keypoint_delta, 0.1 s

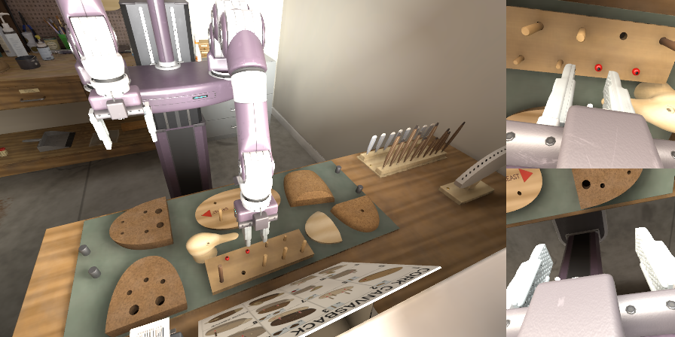R -290 332 484, 0 100 0, -93 0 -37, 94. L 26 529 338, 4 99 -12, -95 0 -30, 34. Base. Camera 644, 3 65 76, 100 -4 0

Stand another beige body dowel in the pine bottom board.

R500500500500500500500500500 L522499475504499496502499502 B500500500
